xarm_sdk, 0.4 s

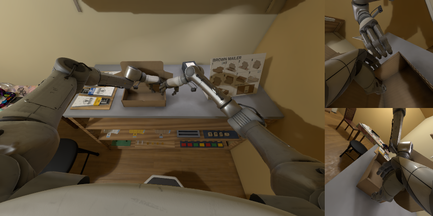R 679 17 928, 13 23 -96, -11 97 22, 60, tips 12 13 134, 25 89 135, 7 89 135, -12 89 131. L 735 86 899, 14 -29 -95, -14 94 -31, 59, tips 12 -13 134, 24 -88 135, 6 -89 135, -11 -90 131. Base. Head 5 53. Camera 124 7 1492, 60 5 -80, 9 -100 0
right.set_servo_cartesian([678.6, 17.3, 928.3, 167.4, 8.8, -175.2])
right.set_gripper_position(489)
right.move_thumb(12.4, 13.0, 134.3)
right.move_index(25.1, 88.7, 135.4)
right.move_middle(6.7, 89.0, 135.1)
right.move_ring(-11.7, 89.4, 131.4)
left.set_servo_cartesian([735.3, 85.6, 899.3, -162.1, 5.4, -169.7])
left.set_gripper_position(485)
left.move_thumb(12.5, -13.1, 133.8)
left.move_index(24.3, -88.5, 135.5)
left.move_middle(6.4, -88.5, 135.4)
left.move_ring(-11.5, -89.6, 131.5)
base.move(0.0, 0.0, 0.0)
head.move(5.1, 52.7)

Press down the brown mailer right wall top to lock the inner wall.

right.set_servo_cartesian([673.0, 0.7, 916.3, 171.8, 0.4, -183.6])
right.set_gripper_position(491)
right.move_thumb(12.2, 12.8, 134.3)
right.move_index(25.1, 88.9, 135.4)
right.move_middle(6.6, 89.1, 135.1)
right.move_ring(-11.7, 89.6, 131.4)
left.set_servo_cartesian([735.2, 89.5, 877.7, -165.6, 5.9, -169.8])
left.set_gripper_position(361)
left.move_thumb(12.4, -12.6, 133.8)
left.move_index(22.6, -62.4, 132.3)
left.move_middle(6.4, -88.4, 135.4)
head.move(5.2, 52.7)
